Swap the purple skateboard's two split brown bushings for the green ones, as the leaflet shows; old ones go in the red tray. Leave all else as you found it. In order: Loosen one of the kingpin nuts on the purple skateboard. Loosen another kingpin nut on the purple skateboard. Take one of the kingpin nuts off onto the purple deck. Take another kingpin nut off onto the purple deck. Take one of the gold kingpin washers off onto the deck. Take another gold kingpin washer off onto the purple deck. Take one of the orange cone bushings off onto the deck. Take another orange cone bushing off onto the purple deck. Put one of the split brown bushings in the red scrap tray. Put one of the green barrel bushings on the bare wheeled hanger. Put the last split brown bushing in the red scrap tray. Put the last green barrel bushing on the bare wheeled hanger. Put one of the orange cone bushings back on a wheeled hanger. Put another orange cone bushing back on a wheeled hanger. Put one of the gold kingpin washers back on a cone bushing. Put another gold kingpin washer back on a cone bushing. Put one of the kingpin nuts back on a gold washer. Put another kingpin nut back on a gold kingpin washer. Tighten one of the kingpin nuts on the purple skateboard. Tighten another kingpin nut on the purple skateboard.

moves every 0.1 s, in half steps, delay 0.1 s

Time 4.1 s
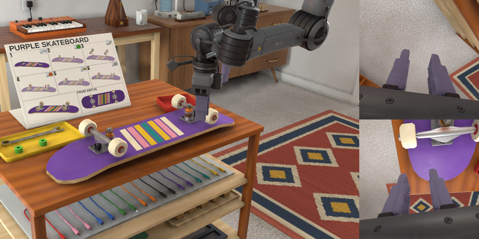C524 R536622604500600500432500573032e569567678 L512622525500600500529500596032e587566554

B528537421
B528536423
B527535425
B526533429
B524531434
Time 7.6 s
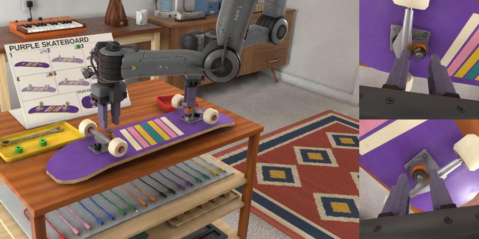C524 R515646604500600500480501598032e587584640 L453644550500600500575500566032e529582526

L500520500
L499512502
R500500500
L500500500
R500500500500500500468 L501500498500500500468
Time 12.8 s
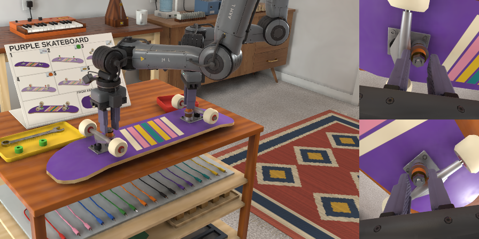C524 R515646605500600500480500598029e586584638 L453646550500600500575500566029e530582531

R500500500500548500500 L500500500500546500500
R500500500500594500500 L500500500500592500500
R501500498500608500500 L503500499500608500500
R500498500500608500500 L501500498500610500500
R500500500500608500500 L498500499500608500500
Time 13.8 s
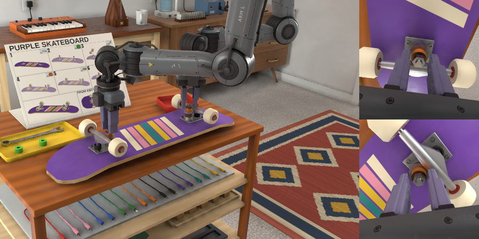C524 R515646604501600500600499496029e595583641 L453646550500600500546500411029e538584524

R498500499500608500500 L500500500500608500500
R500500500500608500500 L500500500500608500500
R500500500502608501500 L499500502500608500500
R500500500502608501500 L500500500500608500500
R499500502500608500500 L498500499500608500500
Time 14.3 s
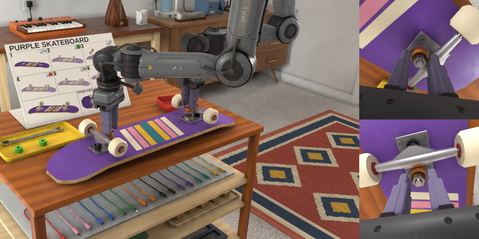C524 R514646604500600500546500411029e596583643 L453646550500600499446499416029e539584523

R500500500500608500500 L500500500501608498500
R500500500500608500500 L500500500501608498500
R500500500500608500500 L499500502502608501500
R501500498500608500500 L500500500500608500500
R500500500502608501500 L501500498500608500500
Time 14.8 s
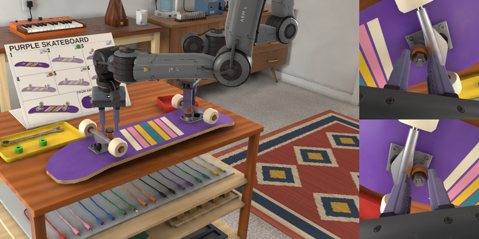C524 R515646604500600499456500410029e595583643 L453647550500600500400500494029e537584523

R497500501502608501500 L498498499500608500500
R500500500500608500500 L500500500500608500500
R501500498500608500500 L500500500501608498500
R500500500500608500500 L500500500501608498500
R499500502500608500500 L499500502500608500500
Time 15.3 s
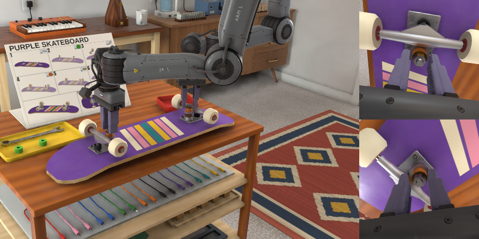C524 R514646605500600500400500504029e589584641 L453646550500600500454500589029e529583523

R500500500500608500500 L500500500500608500500e487498496
R500500500500608500500e488502501 L501500498500608500500e500500504
R502500501501608498500e498500508 L502502501500608500500e503502504
R501500503501608498500e499500506 L499500502500608500500e500500500
R498500499500602500471e498500499 L500500500500602500471e492498498
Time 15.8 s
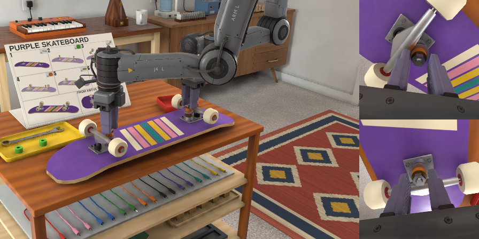C524 R515646605500600500444500583029e586584640 L453646550500600500544500590029e527582522

R500500500500564500500 L498500499500564500500
R500500500500522500500 L500500500500522500500
hold
R500500500500500500500 L502500501
hold
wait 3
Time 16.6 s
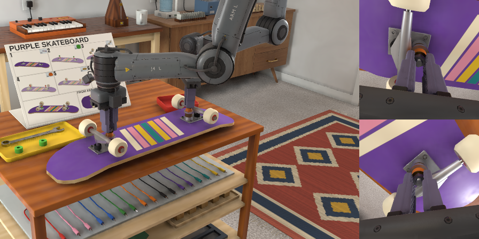C524 R514646604500600500480500598016e586584640 L453646550500600500575500566016e526582521

R500500500500454500500 L502500501500454500500
R500500500500406500500 L502500501500408500500
R500500500500392500500 L502500501501392498500
R500500500500392500500 L502500501501388498500
R500500500500390500500 L502500501500388500500
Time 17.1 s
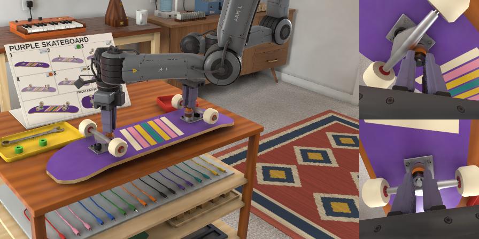C524 R514646605500600500418500557016e590584642 L453646550500600500509500600016e532583523

R500500500500390500500 L502500501500390500500
R500500500500392500500 L502500501501390498500
R500500500500392500500 L502500501501388498500
R500500500500392500500 L502500501500388500500
R500500500500392500500 L502500501500390500500
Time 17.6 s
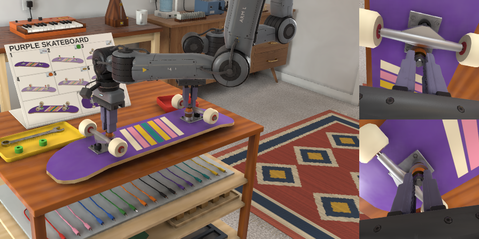C524 R514646605500600500410500457016e594583644 L453646550500600500418500558016e537584523

R500500500500392500500 L502500501500390500500
R500500500500392500500 L502500501500390500500
R500500500500392500500 L502500501500390500500
R500500500500390500500 L502500501500388500500
R500500500500392500500 L502500501500388500500
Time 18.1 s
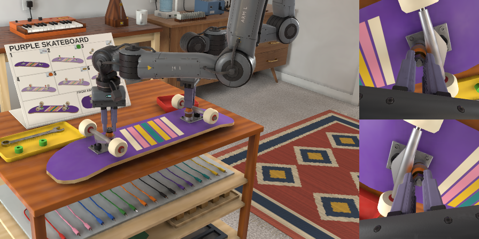C524 R514646605500600500492500400016e596583643 L453646550500600500409500458016e539584523

R500500500500392500500 L502500501502390501500
R500500500500392500500 L502500501502390501500
R500500500500392500500 L502500501500388500500
R500500500500392500500 L502500501501388498500e481498511
R500500500500392500500 L502500501501390498500
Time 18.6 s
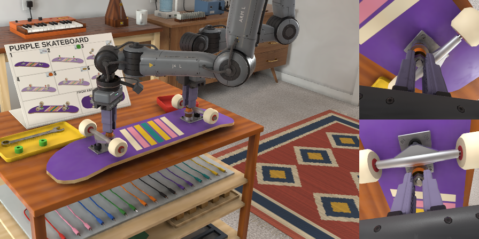C524 R514646604500600500582500443016e595583641 L453646550500600500491500400016e537584524

R500500500500392500500 L502500501500390500500
R500500500500392500500e473502487 L502500501500390500500
R500500500500390500500 L500500500500390500500
R500500500502390501500 L500500500500390500500
R500500500502392501500 L502500501500390500500
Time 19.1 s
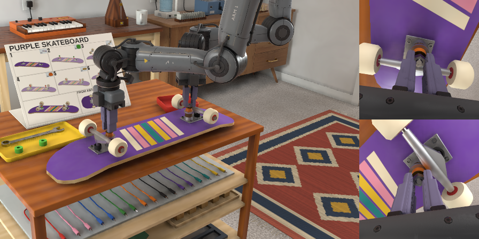C524 R514646604500600500594500534016e590584638 L453646550500600500575500434016e533583527

R500500500500392500500e490500497 L502500501502392501500e488498516
R500500500500392500500e500500500 L502500501502392501500e499500506
R500500500500392500500e501500503 L502500501500390500500e503500499
R500500500500392500500e501500503 L502500501500392500500e502500496
R500500500500398500513e499500502 L502500501500400500513e500500500
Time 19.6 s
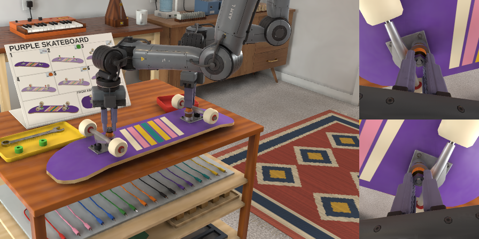C524 R514646605500600500519500598016e587584637 L453646550500600500594500533016e530582530

R500500500500436500500 L502500501500438500500
L502500501500478500500
R500500500500496500500
hold
hold
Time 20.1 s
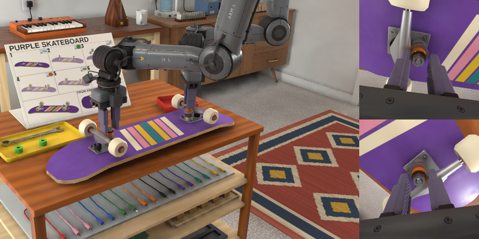C524 R514646604500600500479500598029e587584637 L453646550500600500575500566029e530582531

hold
hold
R500500500500548500500 L500500500500546500500
R500500500500594500500 L500500500500592500500
R503502499500608500500 L501500498500608500500
R501500498500608500500 L501500498500610500500
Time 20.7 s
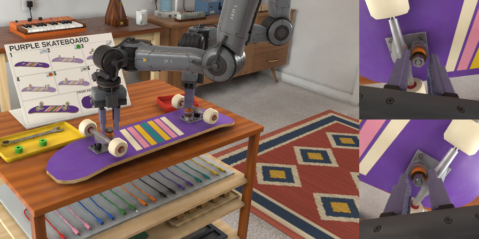C524 R515646604500600500535500594029e590584638 L453646550500600499599500516029e533583527

R500500500500608500500 L498500499500608500500
R500500500502608501500 L500500500501608498500
R500500500502608501500 L499500502503608499500
R498498499499608502500 L500500500502608501500
R500500500499608502500 L500500500502608501500
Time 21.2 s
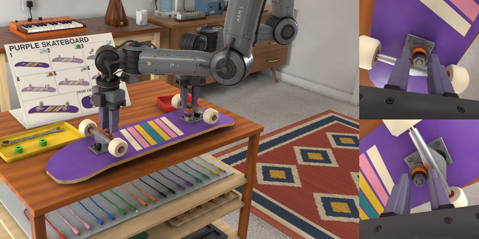C524 R514646604500600500599500517029e595583641 L453646550500600500563500422029e538584524

R500500500500608500500 L500500500500608500500
R500500500500608500500 L499500502500608500500
R500500500500608500500 L500500500500608500500
R500500500500608500500 L500500500500608500500
R500500500500608500500 L500500500500608500500
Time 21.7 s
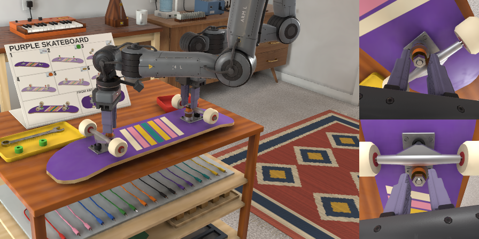C524 R515646604500600499564499423029e596583643 L453646550500600500465500406029e539584523

R500500500500608500500 L500500500502608501500
R499500502500610500500 L500500500501608498500
R499500502501610498500 L500500500500608500500
R500500500501608498500 L498498499500608500500
R501500498502608501500 L500500500500608500500
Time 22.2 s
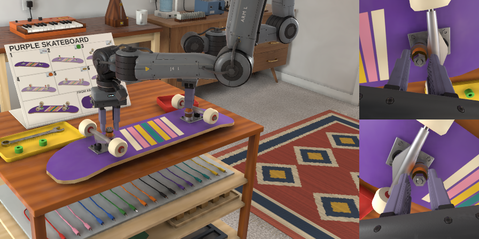C524 R514646605500600499465500406029e594583643 L453646550500600500401500484029e537584523

R500500500502608501500 L500500500500608500500
R499500502500608500500 L500500500500608500500
R500500500500608500500 L498500499501608498500
R499500497500608500500 L500500500501608498500
R498500499500608500500 L499500502500608500500
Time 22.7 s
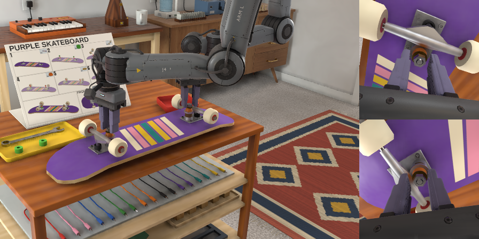C524 R515646604500600500404500473029e591583642 L453646550500600500429500570029e533583523

R500500500500608500500 L500500500500608500500
R500500500500608500500 L501500498500608500500e485498499
R500500500500608500500e488500501 L500500500500608500500e500500504
R502500501501608498500e498500508 L502502501501608498500e503500504
R501500503501608498500e498498504 L501500503500610500500e497498501
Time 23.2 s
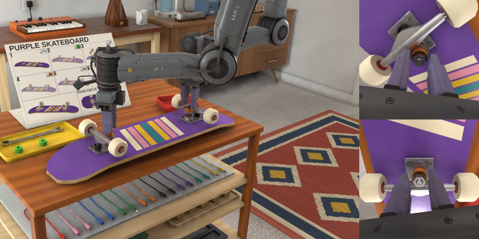C524 R515646604500600500436500577029e586584640 L453646550500600500535500594029e528582523

R497500501500602500471e500500500 L500498500500602500471e493498497
R501500498500564500500 L499500497500562500500
R502500501500522500500 L500500500500522500500
hold
hold
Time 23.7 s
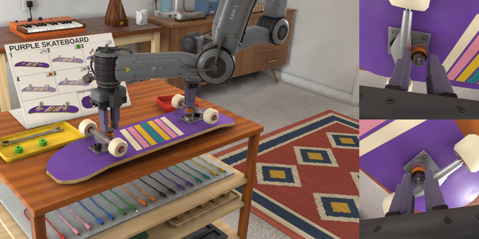C524 R514646604500600500480500598016e586584640 L453646550500600500575500566017e526582522

hold
hold
hold
R500500500500454500500 L502502501500454500500
R500500500500408500500 L501500503500406500500
R500500500500396500500 L501500503500392500500
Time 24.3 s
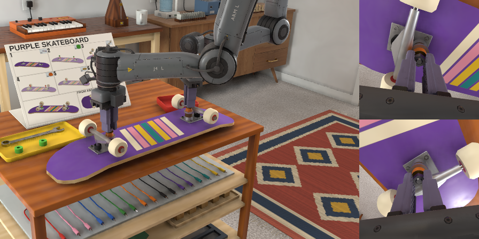C524 R515646605500600500448500586016e588584641 L453646550500600500548500588016e529583523

R500500500500394500500 L502500501500390500500
R500500500500392500500 L502500501500390500500
R500500500500394500500 L500500500500390500500
R500500500500394500500 L500500500502390501500
R500500500500394500500 L500500500502390501500
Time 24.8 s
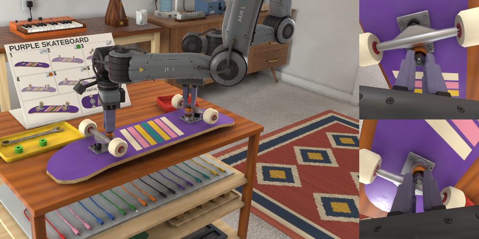C524 R514646605500600500401500511016e592583643 L453646550500600500458500591016e534583523

R500500500500394500500 L500500500500390500500
R500500500500394500500 L500500500500390500500
R500500500500394500500 L500500500500390500500
R500500500500396500500 L500500500500390500500
R500500500500394500500 L502500501502392501500
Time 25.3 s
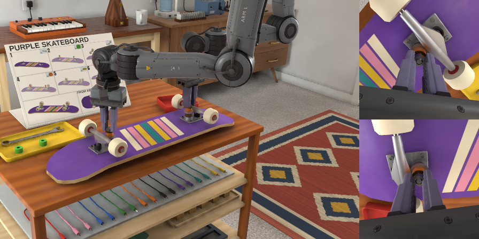C524 R514646605500600500439500420016e595583644 L453646550500600500400500508016e538584523

R500500500500394500500 L502500501500392500500
R500500500500394500500 L502500501500392500500
R500500500500394500500 L502500501500392500500
R500500500500394500500 L502500501501392498500
R500500500500394500500 L502500501501392498500
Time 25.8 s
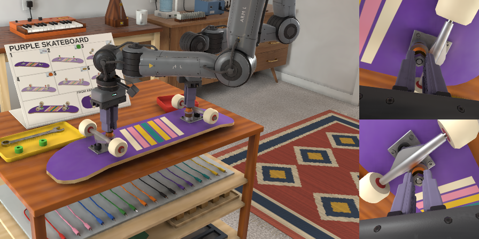C524 R514646604500600500546500411016e596583642 L453646550500600500452500412016e539584523

R500500500500394500500 L502500501500392500500
R500500500500394500500 L502500501500390500500e483498512
R500500500500394500500 L502500501500392500500
R500500500500394500500 L502500501500392500500
R500500500500396500500 L502500501502392501500
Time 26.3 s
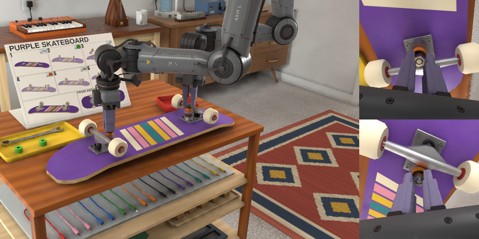C524 R514646604500600500600500493016e593583639 L453646550500600499552500414016e534583526

R500500500500394500500e473504487 L502500501502392501500
R500500500502394501500 L502500501501392498500
R500500500500394500500e482502491 L502500501501392498500e481498515
R500500500500394500500e491502496 L502500501500392500500e495500506
R500500500500394500500e497502501 L502500501500392500500e500500500
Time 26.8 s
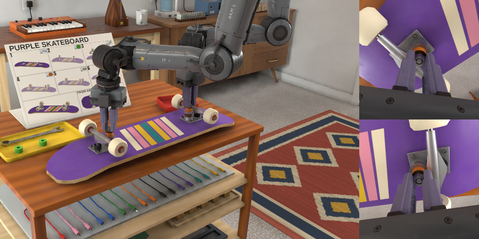C524 R514646604500600500558500581016e588584636 L453646550500600500600500502016e530582530

R500500500500394500500e499500502 L502500501500392500500e499500502
R500500500500394500500e498502504 L502500501500398500513e499500502
R500500500500394500500e501502503 L501502503500436500500
R500500500500394500500e501502503
R500500500500394500500e497502501
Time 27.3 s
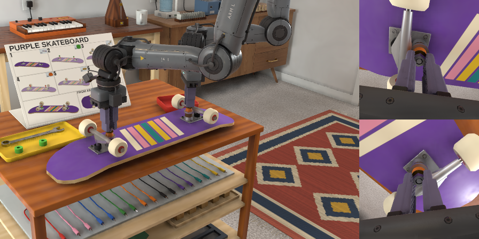C524 R515646605500600500462500592016e588584636 L453646550500600500575500566029e529582530

R500500500500400500513e497500501
R500500500500438500500 L499498497500500500500
R500500500500478500500
L500500500
hold
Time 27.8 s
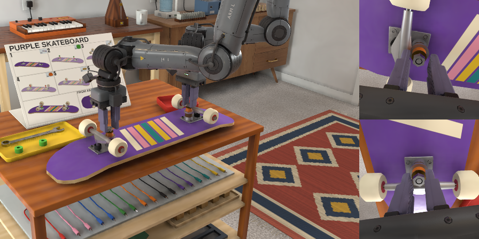C524 R514646604500600500423500563028e587584636 L453646550500600500575500566029e529582530

hold
hold
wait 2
R500500500500546500500 L500500500500546500500
R500500500500590500500 L500500500500594500500
R503500499500604500500 L501500498500608500500
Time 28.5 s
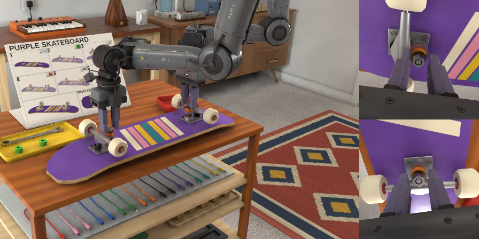C524 R514646605500600500440500580029e589584637 L453646550500600499589500546029e531583528

R501500498499606502500 L500500500500608500500
R498500499499606502500 L499498502502608501500
R499500502500606500500 L500500500503608499500
R500500500500606500500 L500500500500608500500
R500500500502604501500 L500500500500608500500
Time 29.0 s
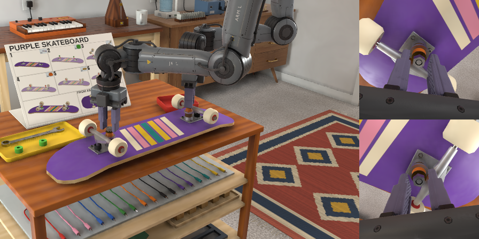C524 R514646605500600500528500596029e593583639 L453646550500600500589500455029e536583525

R502500501502604501500 L500500500500608500500
R500500500500604500500 L500500500500608500500
R500500500500606500500 L501500498500608500500
R500500500500606500500 L500500500501608498500
R500500500500604500500 L499500502501608498500
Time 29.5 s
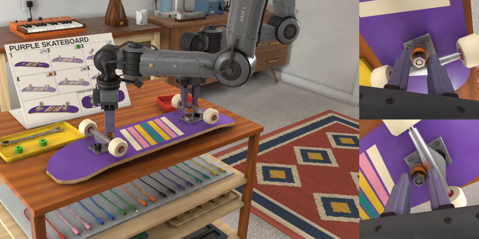C524 R515646604501600500599499517029e596583642 L453646550500600499495499400029e539584523

R500500500502604501500 L499500502502608501500
R498500499502606501500 L500500500502608501500
R500500500500606500500 L500500500500608500500
R500500500500604500500 L498500499500608500500
R500500500500604500500 L498500499500608500500
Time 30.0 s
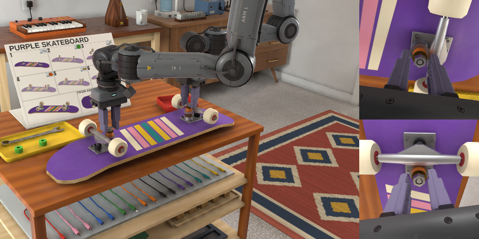C524 R515646604500600500574500432029e596583643 L453646550500600500417500445029e539584523

R500500500500606500500 L500500500500608500500
R500500500500606500500e480502499 L500500500500608500500
R500500500500604500500 L500500500500608500500
R498500499500606500500 L498498499500608500500
R500500500500606500500 L502500501501608498500
